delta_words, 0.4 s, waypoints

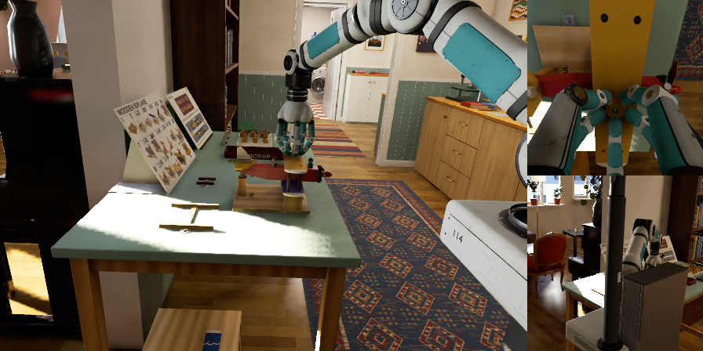R 102 291 1048, 0 100 1, 61 0 -79, 26, tips 0 -21 146, 21 -6 146, 12 17 146, -12 17 146, -20 -6 146. Base. Camera 455, 1 34 94, 100 -4 0

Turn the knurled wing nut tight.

R up 1 ccw 15 open 3t500499500i501499500m501501500r499501501l498499500 B500500500
